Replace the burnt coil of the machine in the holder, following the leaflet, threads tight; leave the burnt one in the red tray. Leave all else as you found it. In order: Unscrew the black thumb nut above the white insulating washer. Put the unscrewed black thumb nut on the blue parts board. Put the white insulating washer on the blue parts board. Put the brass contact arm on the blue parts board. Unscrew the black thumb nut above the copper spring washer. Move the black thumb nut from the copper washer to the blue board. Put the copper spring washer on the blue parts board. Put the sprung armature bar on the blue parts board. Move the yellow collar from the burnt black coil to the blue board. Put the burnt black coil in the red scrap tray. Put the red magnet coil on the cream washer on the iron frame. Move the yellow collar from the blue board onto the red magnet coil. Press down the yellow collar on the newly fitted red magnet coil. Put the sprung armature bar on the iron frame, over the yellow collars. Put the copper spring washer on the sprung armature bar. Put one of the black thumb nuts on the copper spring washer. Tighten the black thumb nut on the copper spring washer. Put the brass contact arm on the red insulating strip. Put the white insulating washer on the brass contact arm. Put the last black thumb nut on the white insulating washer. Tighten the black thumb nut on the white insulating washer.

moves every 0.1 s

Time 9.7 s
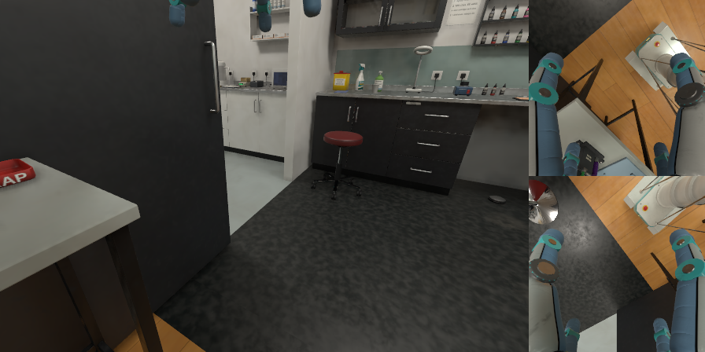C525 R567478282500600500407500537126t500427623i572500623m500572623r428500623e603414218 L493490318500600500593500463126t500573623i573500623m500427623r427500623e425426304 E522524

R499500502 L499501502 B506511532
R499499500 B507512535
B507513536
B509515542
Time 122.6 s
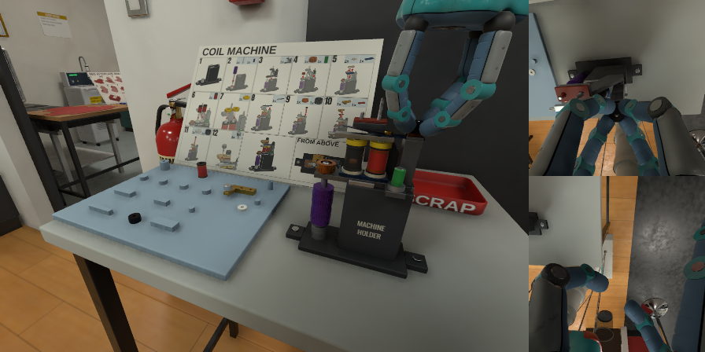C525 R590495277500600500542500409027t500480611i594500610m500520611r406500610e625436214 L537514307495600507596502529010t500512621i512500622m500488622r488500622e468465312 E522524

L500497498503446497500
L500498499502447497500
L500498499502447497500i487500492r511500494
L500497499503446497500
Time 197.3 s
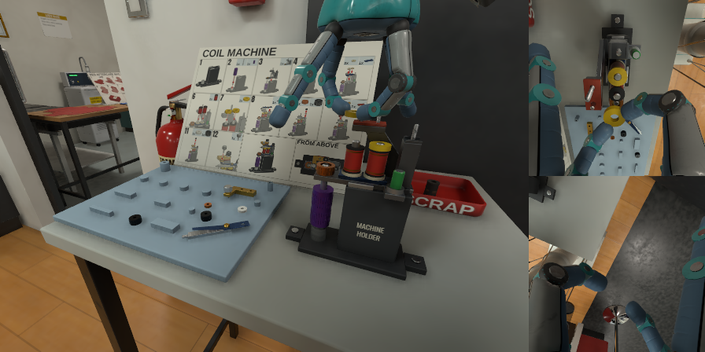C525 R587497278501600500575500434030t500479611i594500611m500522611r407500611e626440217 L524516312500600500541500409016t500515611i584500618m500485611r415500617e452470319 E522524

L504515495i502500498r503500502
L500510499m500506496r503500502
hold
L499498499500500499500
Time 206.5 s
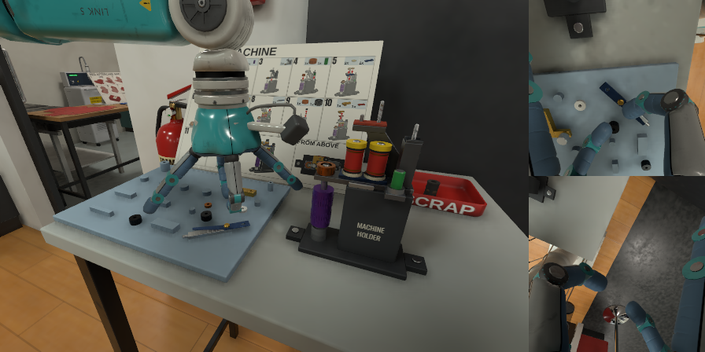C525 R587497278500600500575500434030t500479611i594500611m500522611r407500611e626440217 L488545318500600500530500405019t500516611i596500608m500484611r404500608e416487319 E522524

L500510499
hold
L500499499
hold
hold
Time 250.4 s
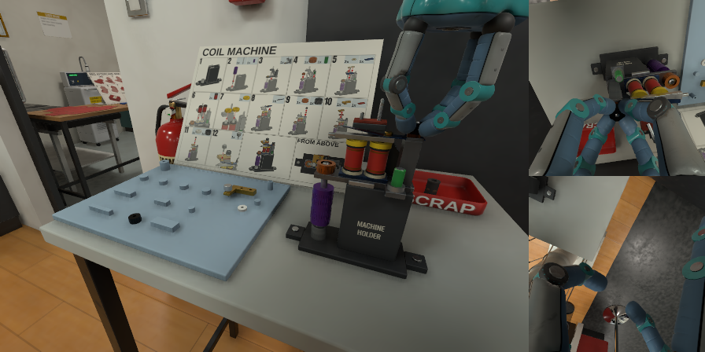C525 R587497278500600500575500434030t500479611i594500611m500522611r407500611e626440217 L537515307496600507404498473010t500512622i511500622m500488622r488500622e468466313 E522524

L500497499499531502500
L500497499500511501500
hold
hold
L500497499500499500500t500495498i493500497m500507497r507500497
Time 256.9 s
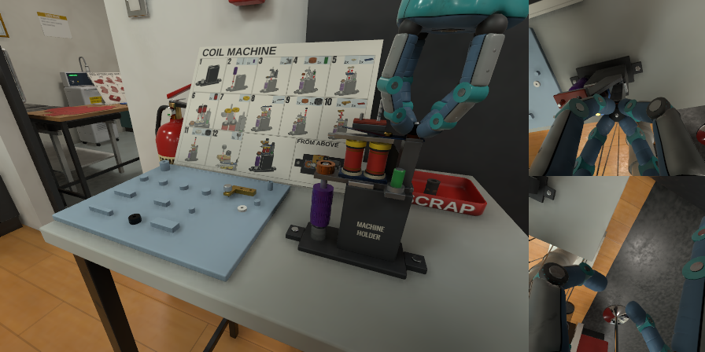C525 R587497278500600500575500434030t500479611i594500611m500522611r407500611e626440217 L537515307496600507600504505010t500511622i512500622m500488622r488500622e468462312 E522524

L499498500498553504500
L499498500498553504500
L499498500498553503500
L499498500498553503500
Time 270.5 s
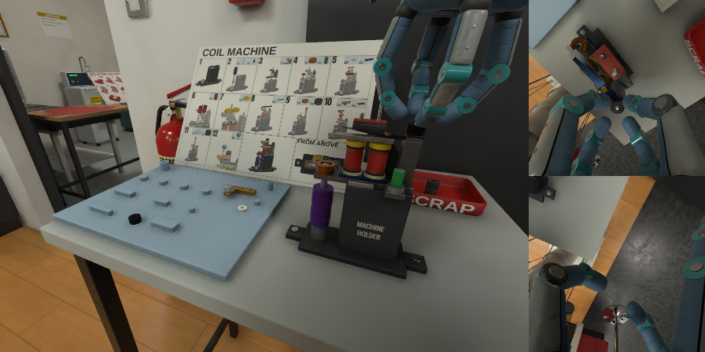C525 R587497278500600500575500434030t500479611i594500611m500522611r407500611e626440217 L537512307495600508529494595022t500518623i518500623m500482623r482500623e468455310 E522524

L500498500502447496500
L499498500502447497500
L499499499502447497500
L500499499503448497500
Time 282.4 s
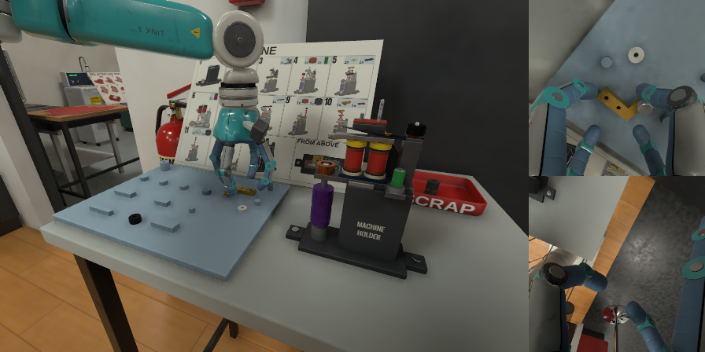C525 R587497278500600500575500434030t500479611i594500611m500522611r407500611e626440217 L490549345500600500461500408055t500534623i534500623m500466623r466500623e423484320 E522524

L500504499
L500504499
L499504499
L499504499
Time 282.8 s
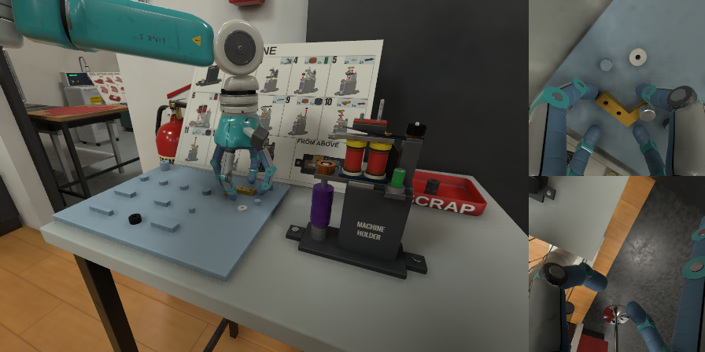C525 R587497278500600500575500434030t500479611i594500611m500522611r407500611e626440217 L489551345500600500461500408055t500534623i534500623m500466623r466500623e423485320 E522524

L499504499
L500504499
L500498499
hold
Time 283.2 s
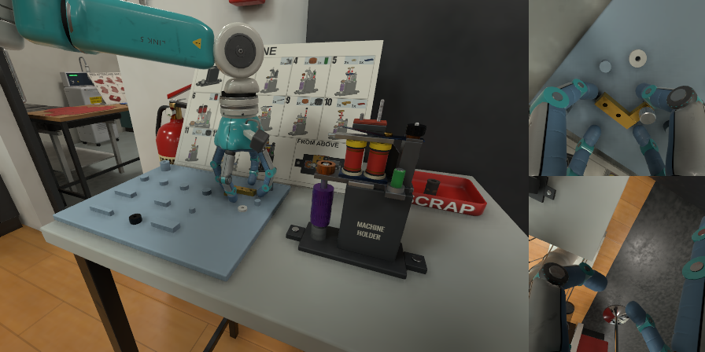C525 R587497278500600500575500434030t500479611i594500611m500522611r407500611e626440217 L490551344500600500461500408055t500534623i534500623m500466623r466500623e423486320 E522524

hold
hold
hold
hold
L499500500t500493500i494500500m500506500r506500500
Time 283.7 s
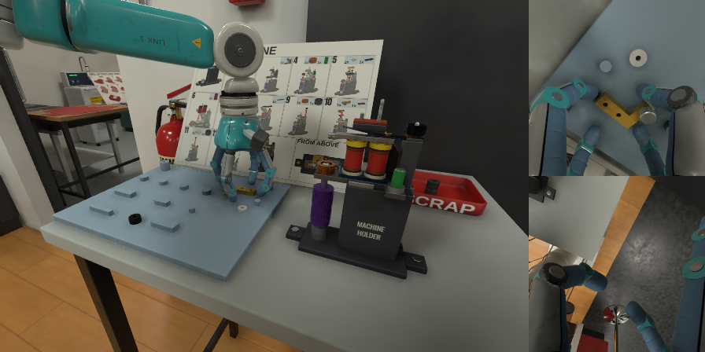C525 R587497278500600500575500434030t500479611i594500611m500522611r407500611e626440217 L490551344500600500461500408054t500534623i534500623m500466623r466500623e423486320 E522524

Lt500488500i488500500m500511500r512500500
L500500499t500488500i488500500m500511500
Lt500488500i497500500m500511500r512500500
Lt500488499i504500499m500512500r501500499
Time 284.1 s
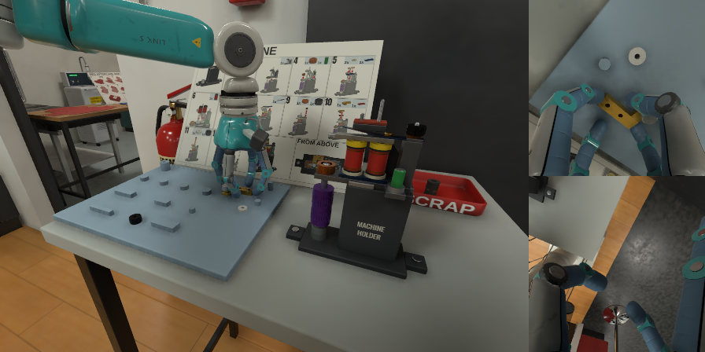C525 R587497278501600500575500434030t500479611i594500611m500522611r407500611e626440217 L489551345499600500461500408028t500519623i527500624m500478623r470500624e423486320 E522524

Lt500489500i504500499m500512500r501500499
Lt500495500m500511500
L500501499500500499500t500498500m500505500
L500501499t500498499i498500500m500502499r503500499
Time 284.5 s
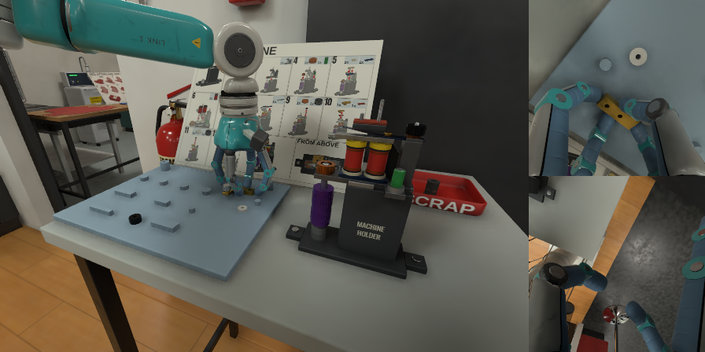C525 R587497278500600500575500434030t500479611i594500611m500522611r407500611e626440217 L489551345500600500461500408012t500513623i530500623m500487624r469500623e423486320 E522524

Lt500494497i492500498m500505496r508500497
Lt500491496i487500497m500510494r514500496
Lt500491495i488500496m500512493r515500496
hold
Lr513500496
hold
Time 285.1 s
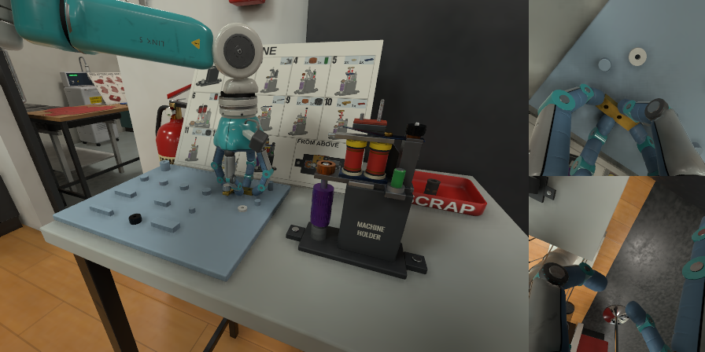C525 R587497278500600500575500434030t500479611i594500611m500522611r407500611e626440217 L489551345500600500461500408009t500511622i526500622m500488622r471500622e423486320 E522524

hold
L501492499
L501483498
L503473497
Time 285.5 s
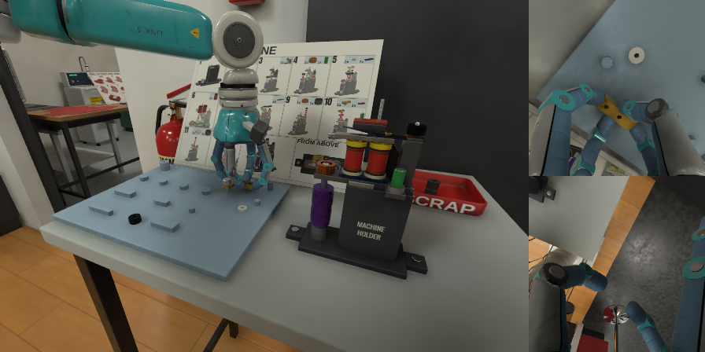C525 R587497278500600500575500434030t500479611i594500611m500522611r407500611e626440217 L490547344500600500461500408009t500511622i526500622m500488622r471500622e423484320 E522524

L507467493
L515461488501500500500
L522458482502500500500
L529456477502501499500
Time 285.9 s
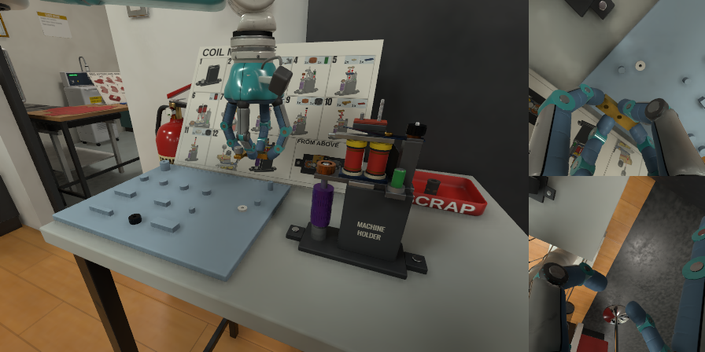C525 R587497278500600500575500434030t500479611i594500611m500522611r407500611e626440217 L496533340500600502461502408009t500511622i526500622m500488622r471500622e426477321 E522524

L534455473502501499500
L537457472502500500500
L538460470502500500500
L536465471502500500500
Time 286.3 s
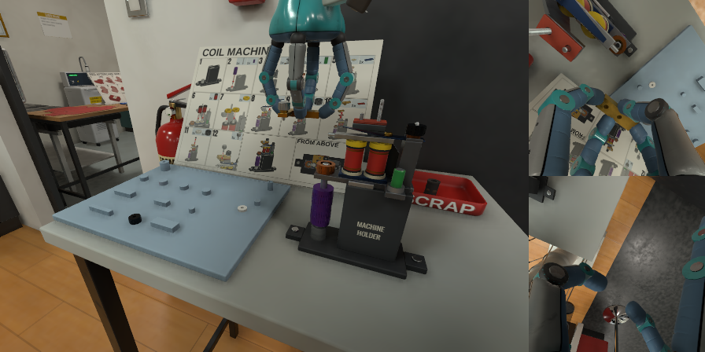C525 R587497278500600500575500434030t500479611i594500611m500522611r407500611e626440217 L514513326501600505461505408009t500511622i526500622m500488622r471500622e440467321 E522524

L534470473502500499500
L530477476
L525484480
L517496486
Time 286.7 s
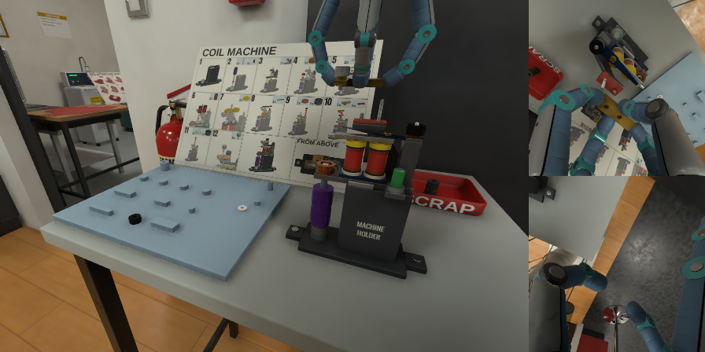C525 R587497278500600500575500434030t500479611i594500611m500522611r407500611e626440217 L527505317502600507461507408009t500511622i526500622m500488622r471500622e454462317 E522524

L508505492501501500500
L502506497
hold
Li489500496m500510495
hold
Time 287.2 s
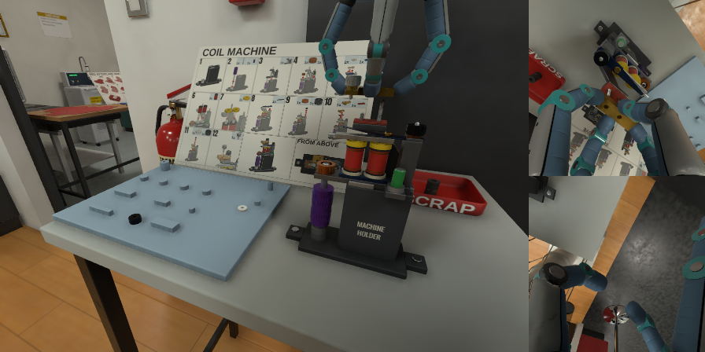C525 R587497278500600500575500434030t500479611i594500611m500522611r407500611e626440217 L528507316502600508460508409009t500511622i526500622m500488622r471500622e456462317 E522524

hold
L500499501498500501500
L500500501496501501500
L500502500497501501500
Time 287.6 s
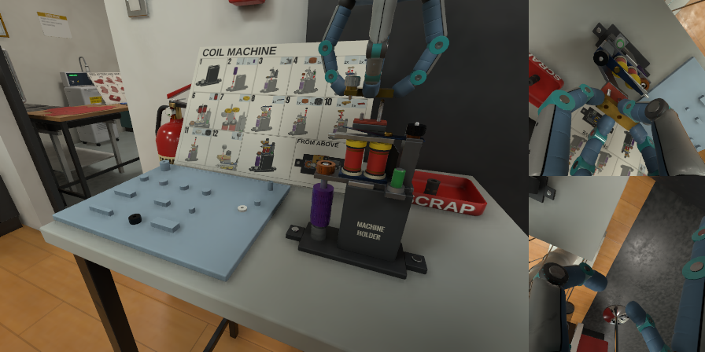C525 R587497278500600500575500434030t500479611i594500611m500522611r407500611e626440217 L528507317501600504459504409009t500511622i526500622m500488622r471500622e456463317 E522524

L500503500
L500504499
L499504499
L499504499
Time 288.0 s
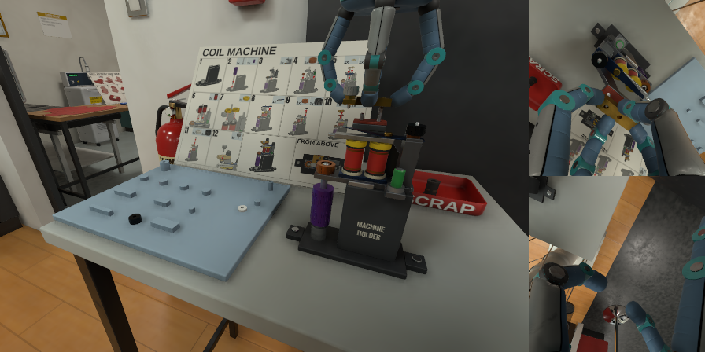C525 R587497278500600500575500434030t500479611i594500611m500522611r407500611e626440217 L528510317501600504459504409009t500511622i526500622m500488622r471500622e457464317 E522524

L500504499
L500504499
L500504499
L499503499
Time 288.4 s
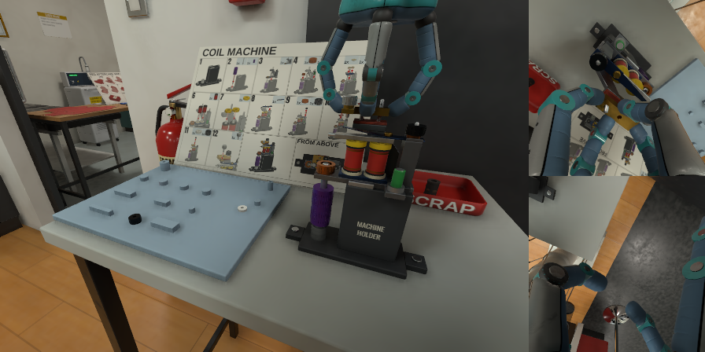C525 R587497278500600500575500434030t500479611i594500611m500522611r407500611e626440217 L528512317501600504459504409009t500511622i526500622m500488622r471500622e457466317 E522524

L500503499
L500504499
L500504499
L499502499
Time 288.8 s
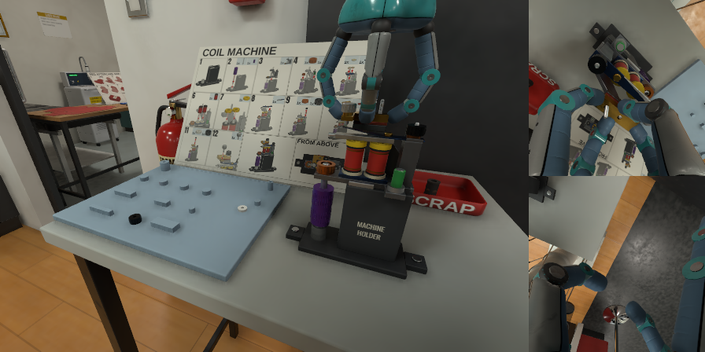C525 R587497278500600500575500434030t500479611i594500611m500522611r407500611e626440217 L528514317501600504459504409009t500510622i526500622m500488622r471500622e457467317 E522524

L499498499
hold
hold
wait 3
L500499499t500495498i492500497m500506497r508500498
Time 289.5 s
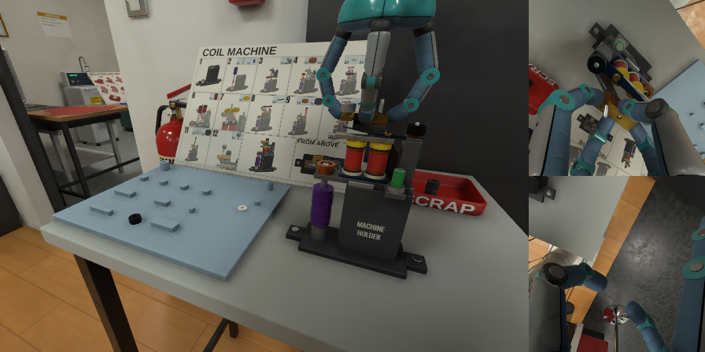C525 R587497278500600500575500434030t500479611i594500611m500522611r407500611e626440217 L528514317501600504459504409009t500511622i526500622m500488622r471500622e456467317 E522524

Lt500499500i498500500m500502500r502500500
Lt500501500i501500500m500499500r499500500
Lt500502500i502500500m500498500r498500500
Lt500503500i503500500m500497500r497500500
Lt500507500i506500500m500493500r495500500
Lt500520500i514500500m500482500r487500500
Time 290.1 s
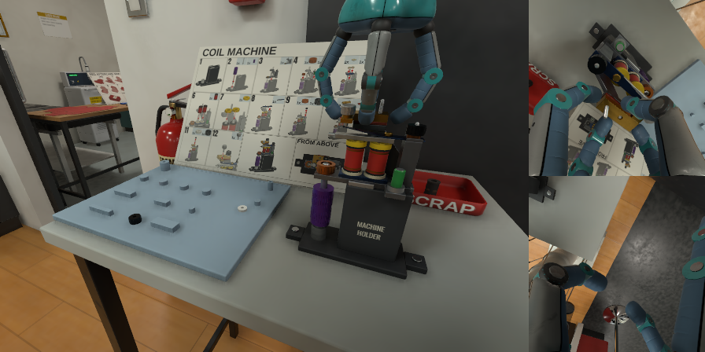C525 R587497278500600500575500434030t500479611i594500611m500522611r407500611e626440217 L528514317501600504459504409021t500517623i531500622m500483623r466500623e456467317 E522524

Lt500519500i512500500m500482500r489500500
Li506500500r494500500
Li500500501r501500500
Li496500500r504500500
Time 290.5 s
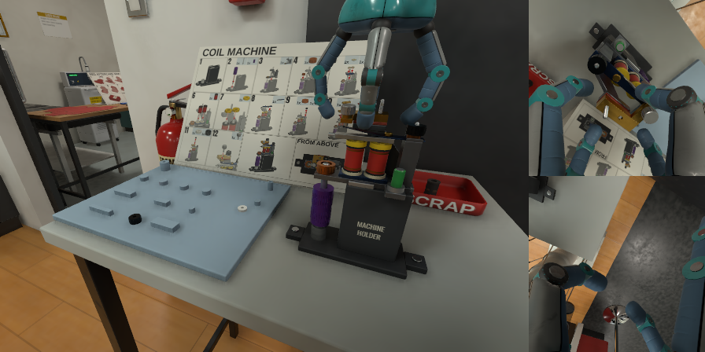C525 R587497278500600500575500434030t500479611i594500611m500522611r407500611e626440217 L528514317501600504459504409053t500534623i539500623m500467623r459500623e456467317 E522524

Li495500500r506500500
L499494499i496500500r506500500
L499481499
L497472501
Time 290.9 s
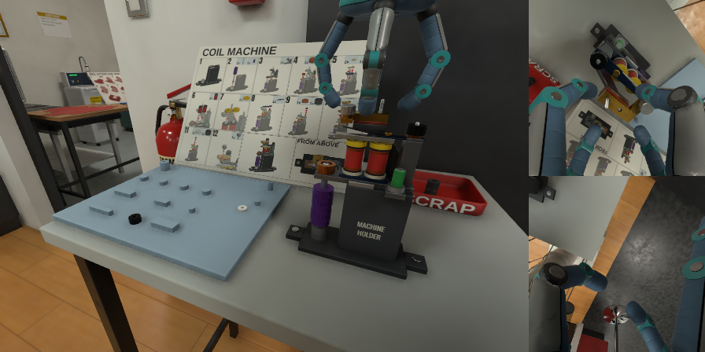C525 R587497278500600500575500434030t500479611i594500611m500522611r407500611e626440217 L528509317501600504459504409054t500534623i535500623m500466623r465500623e456465317 E522524

L489476504498500500500
L484485506496500501500
L489493503
hold
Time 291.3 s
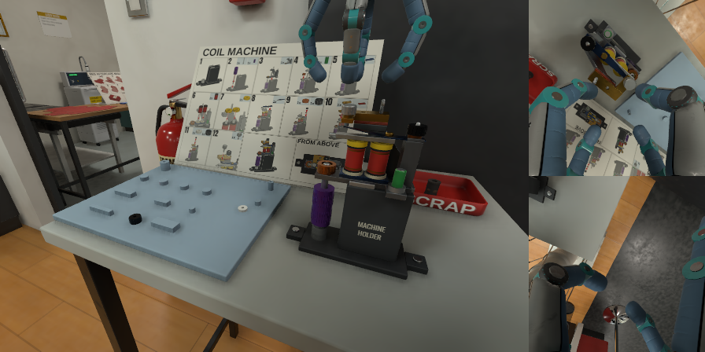C525 R587497278501600500575500434030t500479611i594500611m500522611r407500611e626440217 L523504318500600500459500409054t500534623i534500623m500466623r465500623e453462318 E522524

hold
hold
Lt500501501i501500501m500499501r499500500
Lt500508503i512500502m500492503r490500501
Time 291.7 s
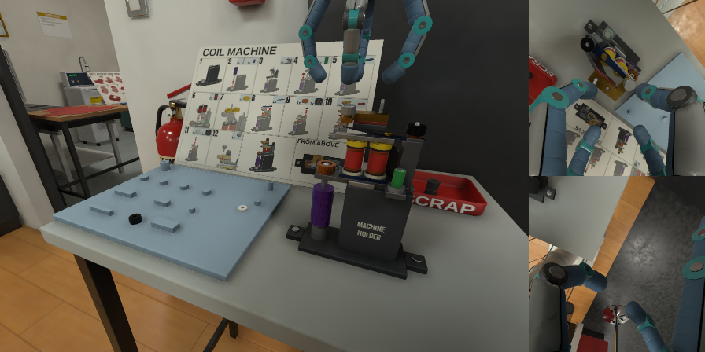C525 R587497278500600500575500434030t500479611i594500611m500522611r407500611e626440217 L523504318500600500459500409056t500535624i535500623m500465623r465500623e453462318 E522524

Lt500521504i531500501m500479504r471500502
Lt500528501i552500490m500468501r448500491
Lt500529497i546500486m500469497r452500487
Lt500520496i528500488r466500484
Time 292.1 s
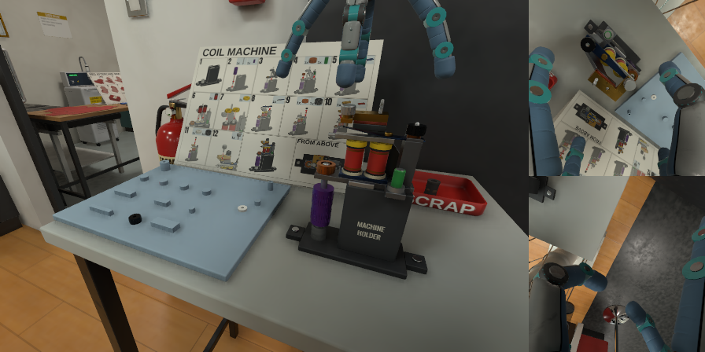C525 R587497278500600500575500434030t500479611i594500611m500522611r407500611e626440217 L523504318500600500459500409119t500566625i585500617m500433625r415500617e453462318 E522524

Li513500492
Li507500495
Li506500495r497500497
L497498500500498500500t500493500m500506500r496500497
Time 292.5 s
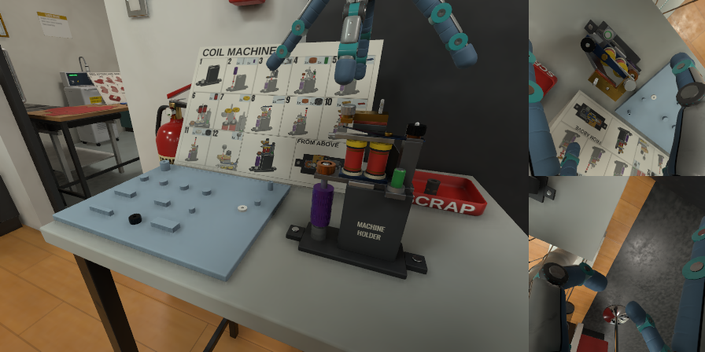C525 R587497278500600500575500434030t500479611i594500611m500522611r407500611e626440217 L523504318500600500459500409126t500573623i594500610m500428623r407500612e453462318 E522524

L488494504500491500500t500487500m500512500
L480495507500484500500t500488500m500512500
L475504508500479500500t500491500m500511500
L474514509500475500500t500494500m500511500
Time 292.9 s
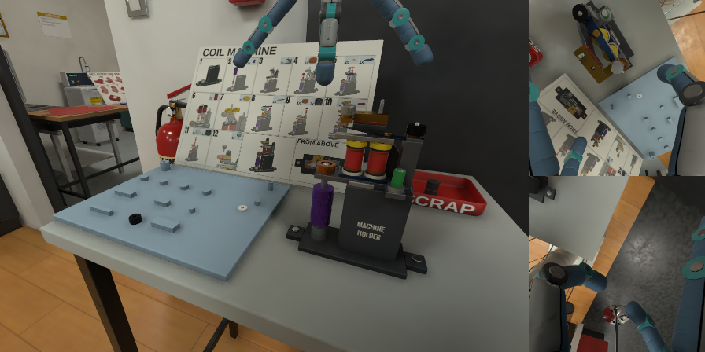C525 R587497278500600500575500434030t500479611i594500611m500522611r407500611e626440217 L515505321500600500484500401102t500558623i596500608m500442623r404500609e445462319 E522524

L476520509500471500500t500495500m500512500
L477522508500469500500t500495500m500511500
L478523507500467500500t500494500m500511498
L478523507500466500500t500493500m500512495
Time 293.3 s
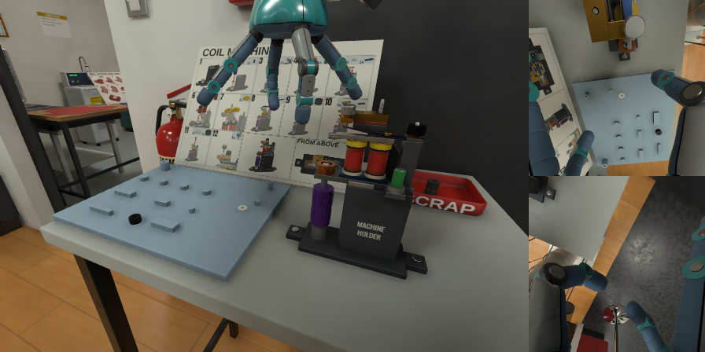C525 R587497278500600500575500434030t500479611i594500611m500522611r407500611e626440217 L505515325500600500532500405082t500551623i596500608m500456622r404500608e435466321 E522524

L479525507500465501500t500492500m500512492
L481526506500466501500t500492499m500513490
L483527505500466500500t500492497m500511492
L484527505500467500500t500492494m500510495
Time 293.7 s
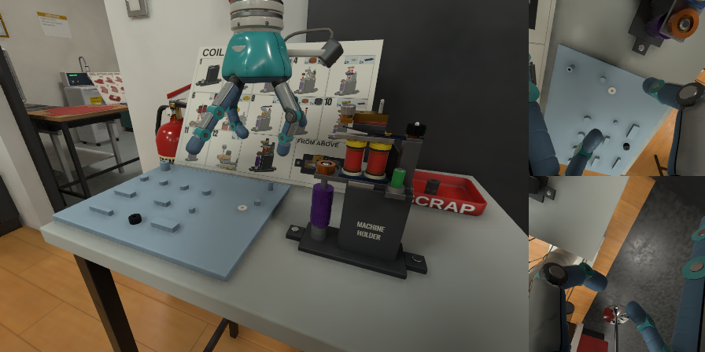C525 R587497278500600500575500434030t500479611i594500611m500522611r407500611e626440217 L497527328500600500575500434056t500541622i596500608m500471612r404500608e426472321 E522524

L485528505500469500500t500490491m500510498
L487529504500472500500t500488491m500505500
L490530502500475500500t500489494m500505500
L493529502500480500500t500492497m500504500
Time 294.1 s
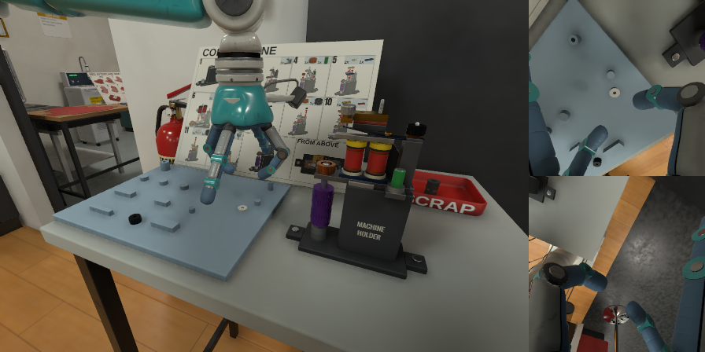C525 R587497278500600500575500434030t500479611i594500611m500522611r407500611e626440217 L492539330500600500594500466037t500529612i596500608m500478611r404500608e421478321 E522524

L496525501500488500500t500494499
L498520499500494500500t500495499
L500510499t500495500
Lt500497499i500500501m500502499r501500500
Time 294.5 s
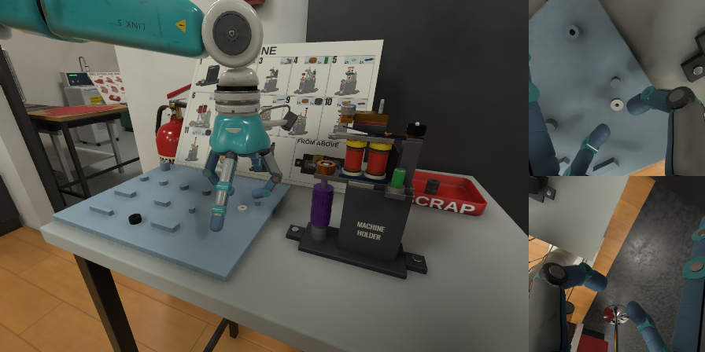C525 R587497278500600500575500434030t500479611i594500611m500522611r407500611e626440217 L491548330500600500597500477026t500521611i596500608m500481611r404500609e421483320 E522524

Lt500499500m500501500r500500499
Lm500502499r499500500
Lt500498499i498500502m500504498r500500501
L499498499t500499500i500500499m500500501r499500500
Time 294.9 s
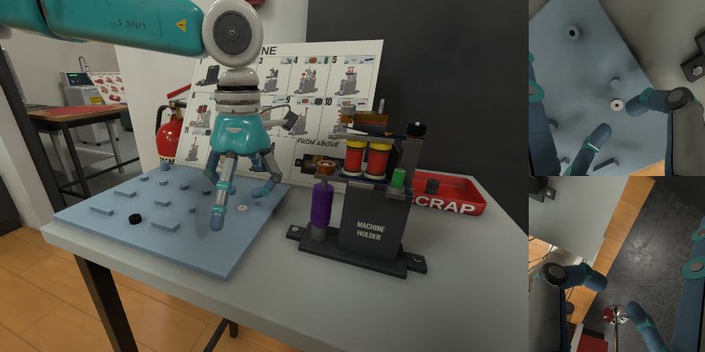C525 R587497278500600500575500434030t500479611i594500611m500522611r407500611e626440217 L491548330500600500597500477022t500520610i595500609m500484610r404500608e421483320 E522524

Lt500498500i500500499m500498501
Li501500499
hold
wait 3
L499499499
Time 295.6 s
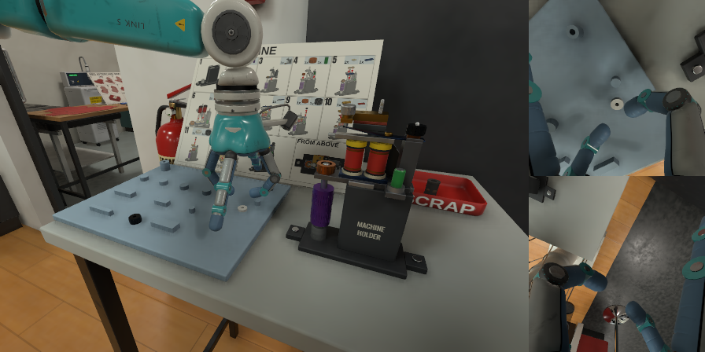C525 R587497278500600500575500434030t500479611i594500611m500522611r407500611e626440217 L491548330500600500597500477024t500519611i596500608m500481611r403500608e421483320 E522524

L499501499
L499503499500499500500
L500503499
L500503499
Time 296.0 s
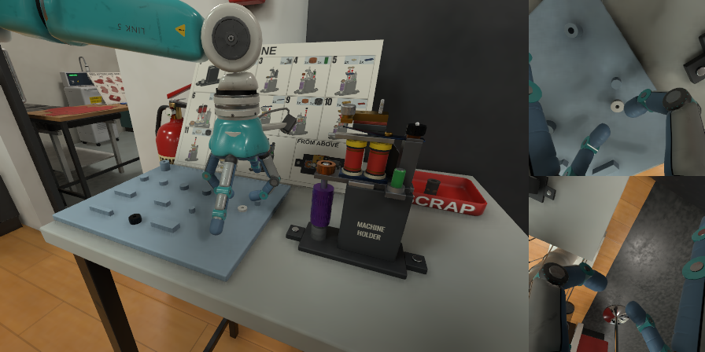C525 R587497278500600500575500434030t500479611i594500611m500522611r407500611e626440217 L491550330500600500598500478024t500519611i596500608m500481611r403500608e421484320 E522524

L500504499
L500505499
L500504499
L499504499
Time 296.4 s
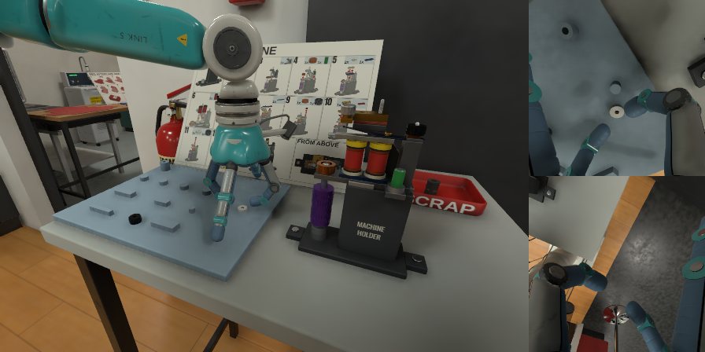C525 R587497278500600500575500434030t500479611i594500611m500522611r407500611e626440217 L491552330500600500598500478024t500519611i596500608m500481611r403500608e421485320 E522524

L499504499
L500504499
L500503499
L499503499
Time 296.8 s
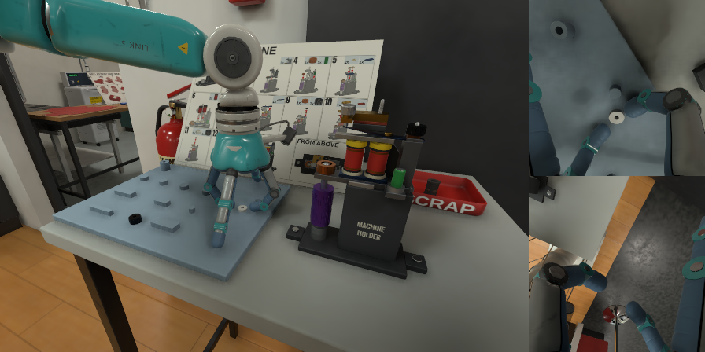C525 R587497278500600500575500434030t500479611i594500611m500522611r407500611e626440217 L491554330500600500597500478024t500519611i596500608m500481611r403500608e421486320 E522524

L499504499
L500504499
L500498499
hold
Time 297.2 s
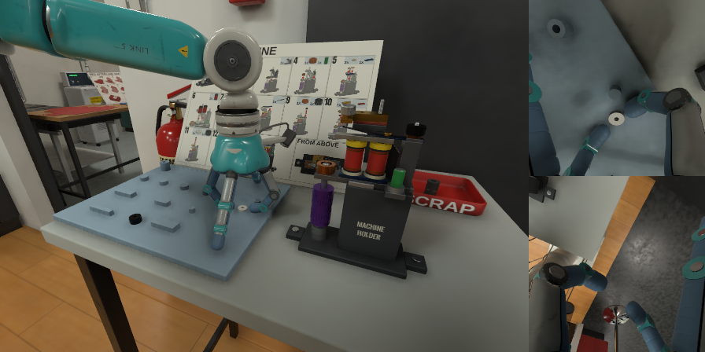C525 R587497278500600500575500434030t500479611i594500611m500522611r407500611e626440217 L491555330500600500597500478024t500518611i596500608m500481611r403500608e421487320 E522524

hold
hold
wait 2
Lt500495500m500505500
Lm500510500
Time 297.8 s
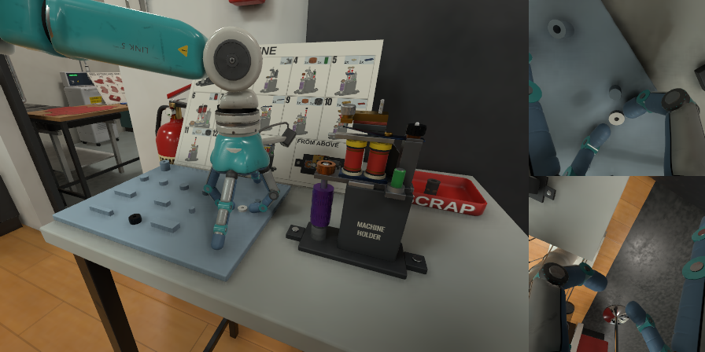C525 R587497278500600500575500434030t500479611i594500611m500522611r407500611e626440217 L491555330500600500598500478020t500516611i596500608m500483611r403500608e421487320 E522524

Lm500505500
Lt500496500m500505500
Lt500496500m500504500
Lt500496500
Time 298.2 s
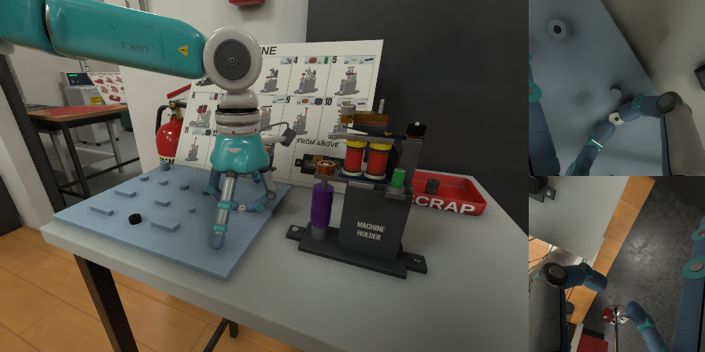C525 R587497278500600500575500434030t500479611i594500611m500522611r407500611e626440217 L491555330500600500598500478010t500512611i596500608m500488612r403500608e421487320 E522524

Lt500499499i499500501m500504498r501500501
Lt500499497i496500503m500505495r503500502
Lt500497497i495500504m500507495r504500503
Lt500496498i495500504r504500503
Lt500495498i496500503r505500504
